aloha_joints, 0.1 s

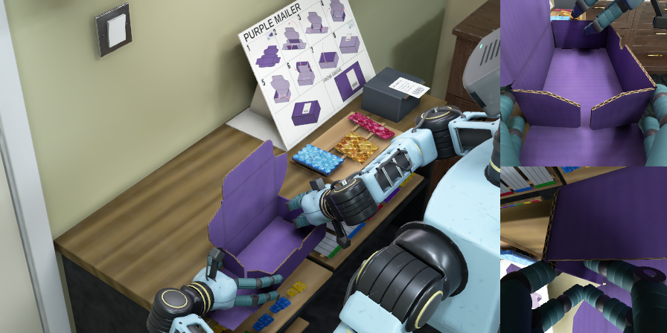R joints 63 18 -90 115 15 -113 6, 463 -44 864, 72 -26 -64, 25 96 -12, 4, tips 18 -13 130, 19 7 127, -19 5 126, -19 -6 127. L joints 6 35 -9 94 107 -77 9, 444 145 827, 9 -95 -29, -100 -9 1, 112, tips 19 69 130, 19 -67 130, -19 -69 130, -19 69 130. Torso joints 631. Base. Camera -275 907 1879, 54 -58 -61, -73 -69 1
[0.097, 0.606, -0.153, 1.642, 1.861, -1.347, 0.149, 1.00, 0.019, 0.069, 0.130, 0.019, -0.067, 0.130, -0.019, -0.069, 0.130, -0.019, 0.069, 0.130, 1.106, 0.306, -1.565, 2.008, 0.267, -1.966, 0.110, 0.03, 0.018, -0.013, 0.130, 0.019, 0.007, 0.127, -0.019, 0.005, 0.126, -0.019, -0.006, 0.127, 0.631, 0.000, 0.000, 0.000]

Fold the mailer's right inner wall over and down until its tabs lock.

[0.099, 0.606, -0.154, 1.641, 1.861, -1.349, 0.149, 0.94, 0.019, 0.067, 0.131, 0.019, -0.064, 0.132, -0.019, -0.070, 0.129, -0.019, 0.068, 0.130, 1.105, 0.304, -1.565, 2.005, 0.266, -1.969, 0.113, 0.00, 0.019, 0.001, 0.123, 0.019, -0.009, 0.120, -0.019, -0.009, 0.119, -0.019, 0.010, 0.118, 0.631, 0.000, 0.000, 0.000]
